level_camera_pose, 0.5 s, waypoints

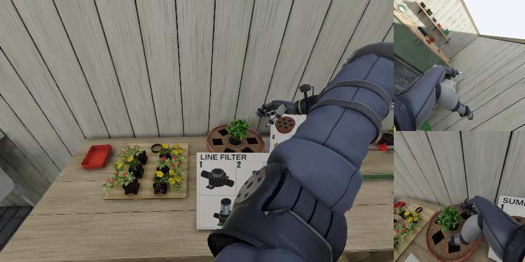R 294 413 622, -72 69 -8, -14 -2 99, 72, tips 15 3 124, 20 90 126, 4 90 125, -12 91 122, -28 92 108. L -524 141 -14, -29 -6 95, 95 10 30, 96, tips 15 12 123, 21 -106 124, 4 -106 125, -13 -107 122, -28 -104 102. Base. Head -55 38. Camera 693, 0 62 79, 100 0 0
R573603405428569492486498599072t500500500i500500500m500500500r500500500l500500500 L369535246471494595595510530096t500500500i500500500m500500500r500500500l500500500 B500500500 E500500

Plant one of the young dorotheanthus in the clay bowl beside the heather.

R565588423441567545508449586072 E501500
